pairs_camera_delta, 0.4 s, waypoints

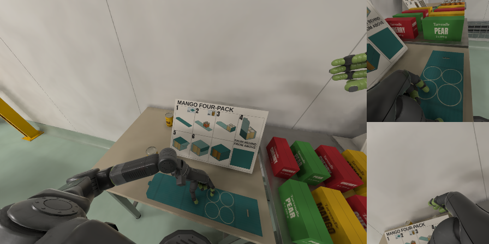R 297 -88 222, -72 3 69, 56 -56 61, 96, tips 15 -12 123, 21 106 124, 4 106 125, -13 107 122, -28 104 102. L 82 306 501, 19 96 20, -94 23 -23, 37, tips 19 -12 125, 16 -85 126, 6 -44 72, -10 -40 64, -21 -39 58. Base. Head 23 39. Camera 575, -2 -76 -65

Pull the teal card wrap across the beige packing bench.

R: position x=-1 y=+0 z=+0 rotation rx=+0.0 ry=+0.1 rz=-0.1 | L: position x=-50 y=-5 z=+14 rotation rx=+0.0 ry=-0.4 rz=+0.4 grip=-5 thumb thumb_x=-4 thumb_y=-1 thumb_z=-1 index index_x=-1 index_y=+5 index_z=+0 middle middle_x=+0 middle_y=+0 middle_z=-5 ring ring_x=+0 ring_y=+0 ring_z=-4 little little_x=+1 little_y=-1 little_z=-3 | base forward=+0 left=+0 turn_left=+0.0
